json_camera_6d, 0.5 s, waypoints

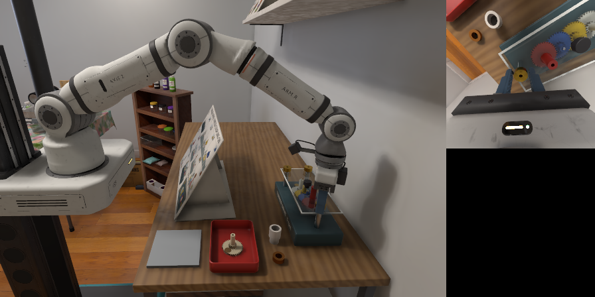R 258 148 691, -1 92 40, 41 -36 84, 33. Base. Camera 1324, 1 -92 -39
{"arm": {"position": [0.258, 0.148, 0.691], "rotation": [-0.912, -0.171, 0.372, 0.409, -0.358, 0.839], "gripper": 0.033}, "base": [0.000, 0.000, 0.000]}

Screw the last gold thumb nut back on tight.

{"arm": {"position": [0.258, 0.148, 0.690], "rotation": [-0.895, -0.186, 0.407, 0.447, -0.352, 0.822], "gripper": 0.000}, "base": [0.000, 0.000, 0.000]}
